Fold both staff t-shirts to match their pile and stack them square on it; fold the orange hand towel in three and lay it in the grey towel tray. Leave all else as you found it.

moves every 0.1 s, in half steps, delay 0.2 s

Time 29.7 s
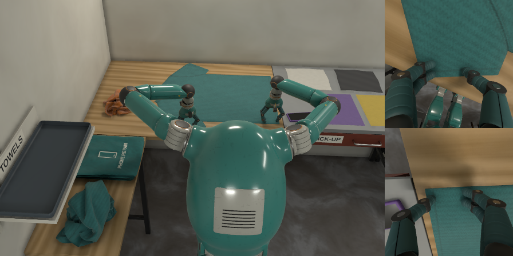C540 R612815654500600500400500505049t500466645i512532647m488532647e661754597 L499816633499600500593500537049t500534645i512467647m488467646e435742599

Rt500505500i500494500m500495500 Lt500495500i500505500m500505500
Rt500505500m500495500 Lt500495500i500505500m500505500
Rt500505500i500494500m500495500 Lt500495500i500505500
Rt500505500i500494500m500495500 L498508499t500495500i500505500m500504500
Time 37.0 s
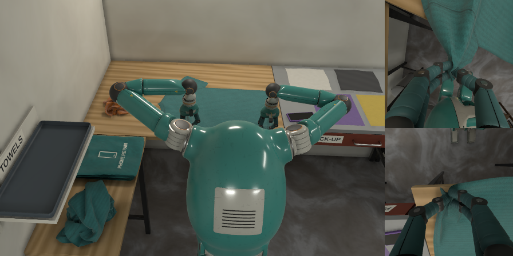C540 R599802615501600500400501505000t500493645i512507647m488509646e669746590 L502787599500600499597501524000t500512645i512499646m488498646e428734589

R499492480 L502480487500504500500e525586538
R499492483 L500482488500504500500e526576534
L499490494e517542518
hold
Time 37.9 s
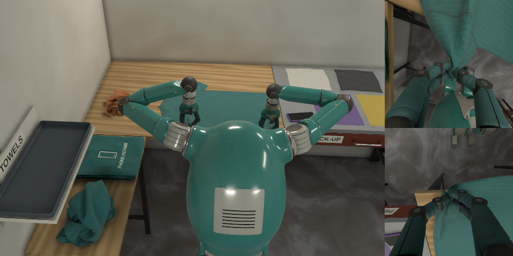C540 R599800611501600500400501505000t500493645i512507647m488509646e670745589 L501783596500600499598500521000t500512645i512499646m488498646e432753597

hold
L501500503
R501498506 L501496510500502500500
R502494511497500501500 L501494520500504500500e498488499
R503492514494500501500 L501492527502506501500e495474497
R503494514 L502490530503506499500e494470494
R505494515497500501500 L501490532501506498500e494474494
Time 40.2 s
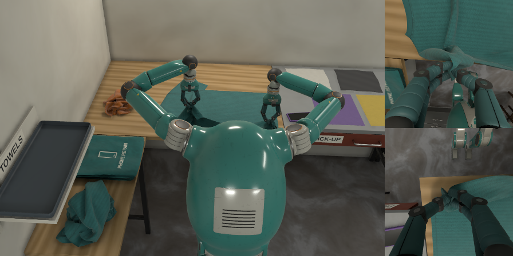C540 R603795628498597474400499505000t500493645i512507647m488509646e662747597 L502776634500600500600500495000t500512645i512499646m488498646e438737601

R504510519490500501500 L501524542496510499500
R502514518490500501500 L502530540496510499500
R502516518490500501500e481498514 L504534538496508499500
R503516517491500499500e481492514 L502538537496508499500
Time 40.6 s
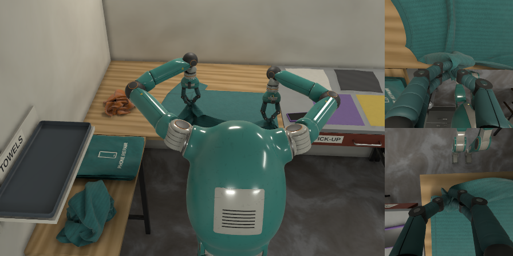C540 R604797632498594467400500505000t500493645i512507647m488509646e658749600 L503780643500600496599499488000t500512645i512499646m488498646e443740605

R503514517493500500500e485494512 L502538537496508499500
R503518517492500502500e485500512 L502540537494508501500
R502516518492500502500e482500512 L502536537496508502500
R502512518491500499500e476500515 L502534537497508501500
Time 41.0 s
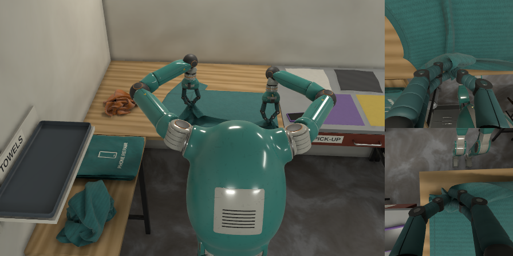C540 R605801636498591460400500505000t500493645i512507647m488509646e655748602 L503790652500600491598499481000t500512645i512499646m488498646e448744609

R502514518491500499500e477500513 L503532535497506498500
R502514516493500500500 L501530534496506499500
R502514516493500500500 L501528534
R502512516493500500500 L502524533498504499500
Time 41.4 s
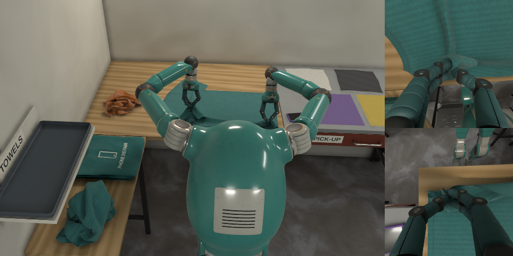C540 R605804639498589454400500505000t500493645i512507647m488509646e650748605 L504797660500599488597498476000t500512645i512499646m488498646e453748613

R502514516493500500500e479502510 L502526530498504499500
R503514514494500501500e481498511 L502526530497504501500
R502512516496500499500e479498510 L502524530497504501500
R503512514496500499500e478504512 L503522528
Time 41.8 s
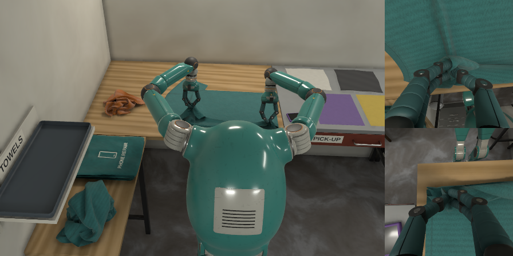C540 R605806642497586449400500505000t500493645i512507647m488509646e645749608 L504802666500599486596497474000t500512645i512499646m488498646e459750616

R501512513494500501500e476508511 L502522526500504500500
R501512513494500501500 L501522524498504499500
R500512512496500499500 L500522522497502501500
R501512510494500498500 L501522520497502501500
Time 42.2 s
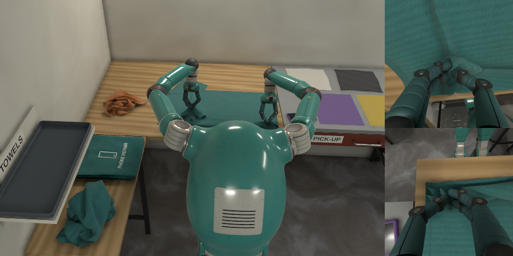C540 R605808645497584446400499505000t500493645i512507647m488509646e640751610 L504806672499599485596496471000t500512645i512499646m488498646e466752618

R502510508496500499500 L501516520
R501506506 L501510513500502500500
hold
hold
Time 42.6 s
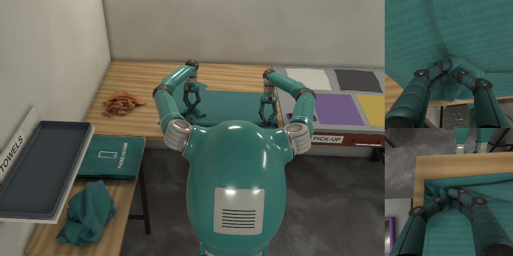C540 R606811647497582443400500505000t500493645i512507647m488509646e636753612 L504811676499599483595496470000t500512645i512499646m488498646e471753620

hold
hold
hold
hold
hold
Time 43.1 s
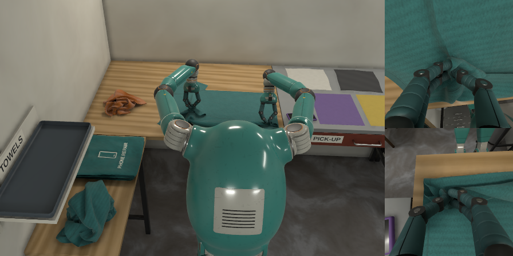C540 R606811647497582443400500505000t500493645i512507647m488509646e636753612 L505811676499599483595496469000t500512645i512499646m488498646e471753620

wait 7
Lt500477487i500517490m500516491
Lt500490494i500503496m500502496
Lt500508499i500483500m500484500
Lt500517501i500476501m500477501
Lt500520502i500473501m500475502
Lt500513501i500483500m500483501
Lt500505500i500493500m500493500
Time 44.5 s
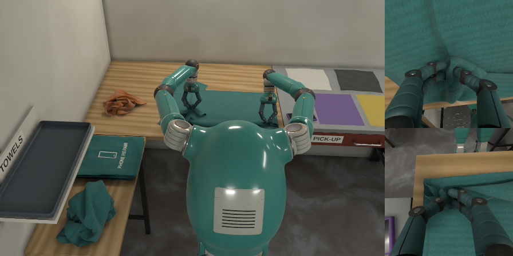C540 R606811647497582443400500505000t500493645i512507647m488509646e636753612 L505811676499599483595496469034t500527646i512475647m488476647e471753620

hold
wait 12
L499478504504496501500
L499454509507492500500
L498442511510488499500
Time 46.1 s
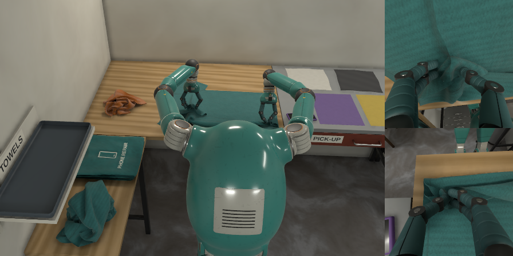C540 R606811647497582443400500505000t500493645i512507647m488509646e636753612 L505811676499599483595496470041t500530645i512472647m488472647e471753619

L494446508512488500500
L488452504509488501500
L478460500507488500500
L464466496504490501500
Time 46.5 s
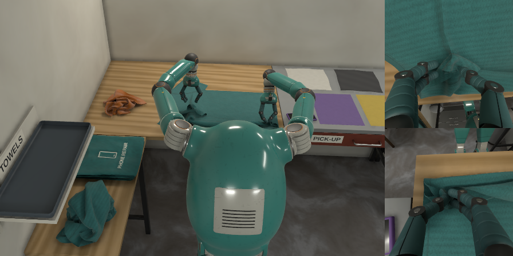C540 R606811647497582443400500505000t500493645i512507647m488509646e636753612 L503798679500600492598499479041t500530645i512472647m488472647e467747619

L448468492504490501500
L435472486504490501500
L426476482506490499500
L419482480506490499500
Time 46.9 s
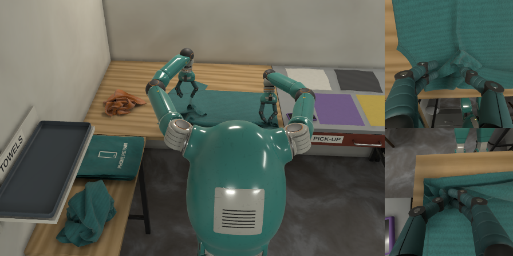C540 R606811647497582443400500505000t500493645i512507647m488509646e636753612 L493791677500600496599500486041t500530645i512472647m488472647e458744615

L418488479504490501500
L423494478502492501500
L432496479502494501500
L458498487
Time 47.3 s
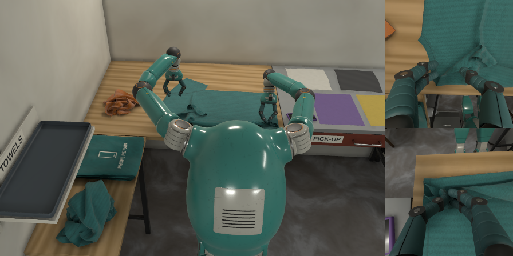C540 R606811647497582443400500505000t500493645i512507647m488509646e636753612 L476788673500600499600500493041t500530645i512472647m488472647e444742607

hold
L500500500500500500500
hold
L499502497
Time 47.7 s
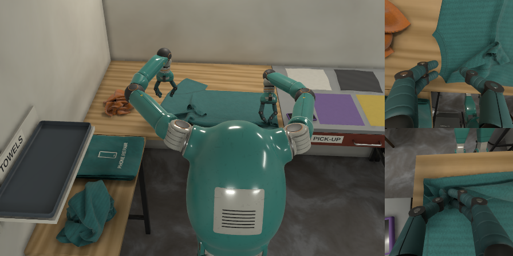C540 R606811647497582443400500505000t500493645i512507647m488509646e636753612 L470788671500600500600500494041t500530645i512472647m488472647e440742604

L505506482
L511510464
L515514452
L517520449
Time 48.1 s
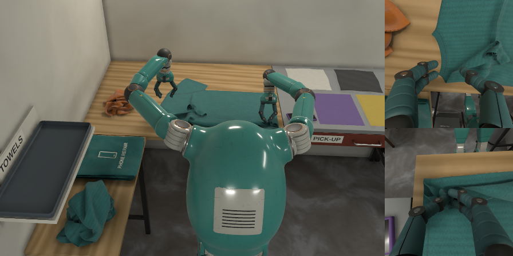C540 R606811647497582443400500505000t500493645i512507647m488509646e636753612 L471788668500600500600500495041t500530645i512472647m488472647e438742601

L517526449
L516532451
L515536452
L514540457
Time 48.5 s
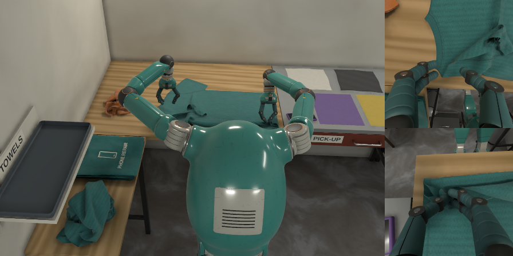C540 R606811647497582443400500505000t500493645i512507647m488509646e636753612 L475793657500600500600500495041t500530645i512472647m488472647e432743596

L514542464
L512544472
L510546478
L508548484
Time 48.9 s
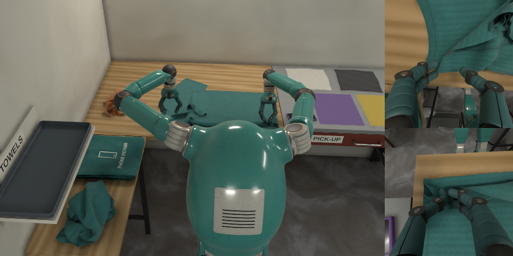C540 R606811647497582443400500505000t500493645i512507647m488509646e636753612 L478803648500600500600500495041t500530645i512472647m488472647e428745592

L507546490
L506540492
L502524497e498502499
hold
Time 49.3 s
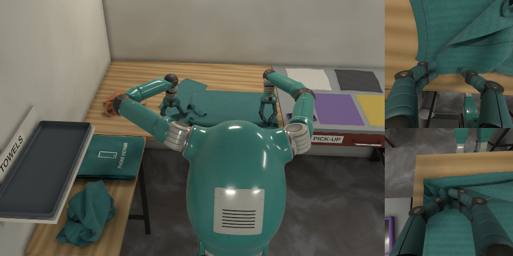C540 R606811647497582443400500505000t500493645i512507647m488509646e636753612 L479813645500600499600500495041t500530645i512472647m488472647e428749592

hold
hold
L500500500
hold
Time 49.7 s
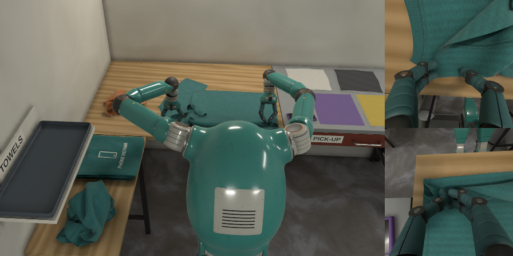C540 R606811647497582443400500505000t500493645i512507647m488509646e636753612 L479814645500600500600500495041t500530645i512472647m488472647e428749592

L500502500
L500504500
L500504500
L500504500
L500504500
L500504500
